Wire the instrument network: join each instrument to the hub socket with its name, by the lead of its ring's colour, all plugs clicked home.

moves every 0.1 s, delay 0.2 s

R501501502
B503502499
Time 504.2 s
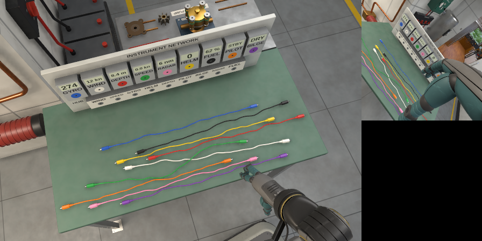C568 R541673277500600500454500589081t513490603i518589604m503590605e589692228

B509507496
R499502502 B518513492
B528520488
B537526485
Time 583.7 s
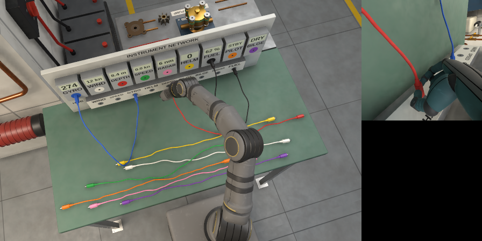C568 R487775394510577563411535472004t514526591i516547593m505538553e541698313

R498501505
R499501505
R499501504
hold
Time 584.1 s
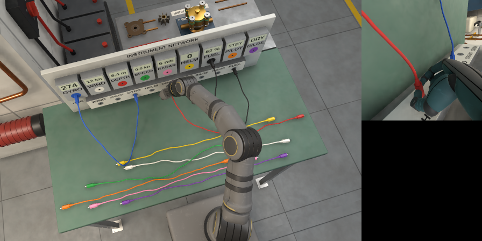C568 R486775395510577563411534471004t514526591i516547593m505537553e541699314

Rt501508497i501493496
Rt501509496i501492495
Rm500501499
R500501502t500510496i501491495
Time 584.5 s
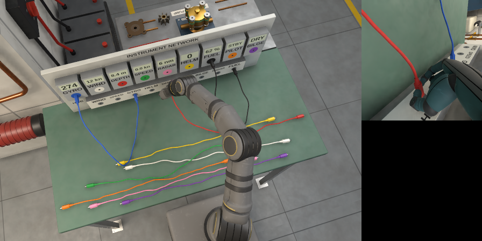C568 R486775396510577563411534471004t515526591i517547593m505537553e540699314

R500501503t500514494i501488493m501500500
R501500505t501521488i502482487m500499501
R501500507t503528481i503477480
R500500509i504476479
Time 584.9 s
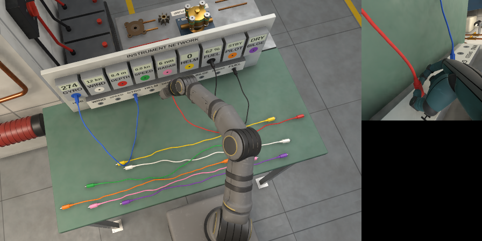C568 R486775396510577563411534472004t515526591i518546592m506538553e540699314

R499500510t504528480m500501500
R499499511m500501499
R500499513
R501500511
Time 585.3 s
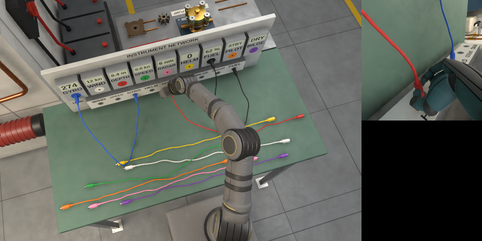C568 R486775397510577563411534471003t517527591i516547593m505538553e540700315

R501500510
hold
hold
hold
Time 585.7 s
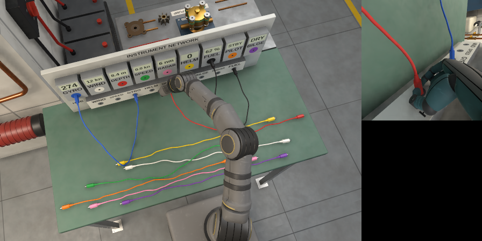C568 R485775399509578562411534471003t518527591i516547593m505538553e539702316

R502500506t500521486i504479484
R503500504t500508497i501492496
R503500502t500499500i500501500
R504500501t500498500
Rt500497500i500501500
R502500500t500497500i500501500
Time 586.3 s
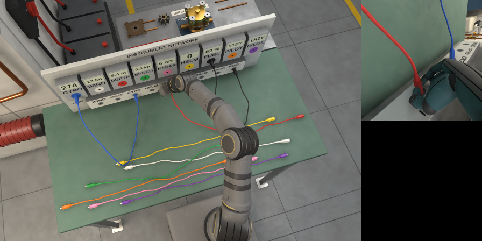C568 R485774399510577563411534471004t518527591i515549594m505538553e539701316

R501497499t499495500i499506499m500500501
R499494498t498493500i499510497m500499505
R497487496t497496500i499509497
R495483495t497499500i499504499m500500505
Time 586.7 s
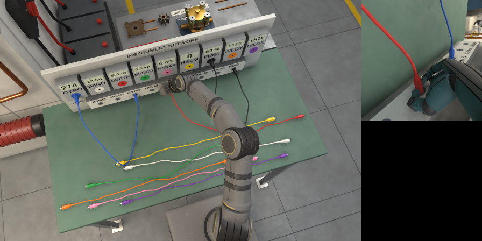C568 R486774399510577563411535472010t518523591i515553593m505538553e540701315

R494481495i499500500m500500505
R495484495t499501499i500498500
R496489496m500499503
R498495498i500499500
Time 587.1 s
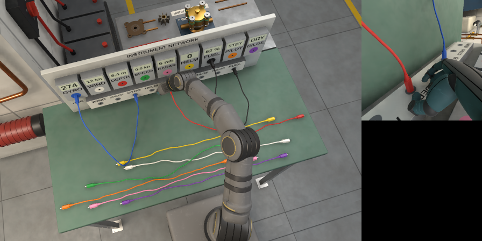C568 R484768397510577563411535472015t515520591i514559592m505537560e539698313

Rm500500501
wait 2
R501498497500501501500t499495500i499505500
R502493493500503503500
R506484485501508505500
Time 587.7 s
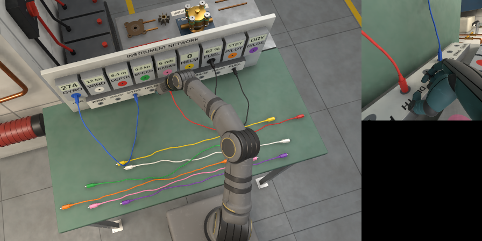C568 R483766397510577563411535472014t515521590i514558591m505537562e539697312

R513478478502513507500i500501500
R524474473502517509500
R536475472502519509500
R547478473501520508500
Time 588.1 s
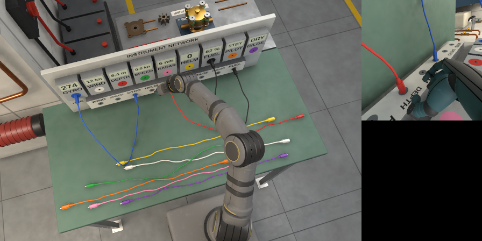C568 R485762393511577563407530479021t514516590i513563592m505537562e541691307

R554482475501520507500
R559487478500519506500
R562490481500519505500
R564493484500519504500
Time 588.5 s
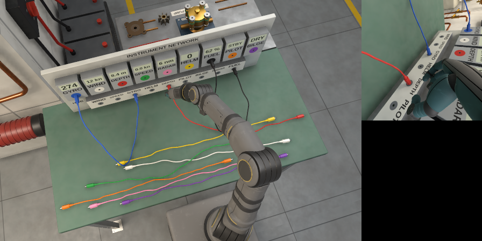C568 R499753383517577562402521501021t514516590i514563592m505537562e547680291

R566495486500519503500
R567497488500519503500
R568499489500518502500
R568500490500518502500e496495480
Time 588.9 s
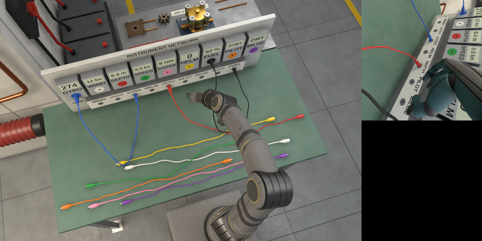C568 R520750377526578557404515522021t514516590i514563592m505537562e550675278

R568501491501518501500e497497484
R567503491501518500500
R567505492501518500500
R568507493500518499500
